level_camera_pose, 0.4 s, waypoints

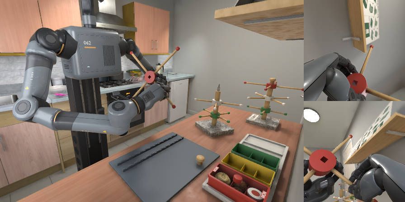R 45 161 637, 47 27 84, 68 -72 -15, 2, tips 16 38 122, 24 57 124, 6 57 124, -14 43 56. L 4 105 696, -48 -55 -68, -85 10 51, 46, tips 18 -13 124, 26 -75 124, 6 -75 124, -14 -43 56. Base. Camera 474, 0 30 95, 100 0 0
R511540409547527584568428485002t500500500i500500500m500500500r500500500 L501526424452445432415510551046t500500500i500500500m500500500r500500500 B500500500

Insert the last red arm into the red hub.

R510540410547526584569430484000t507534481i498480490m500481490 L501527424453445431414510551031t502456487i500519496m499519494
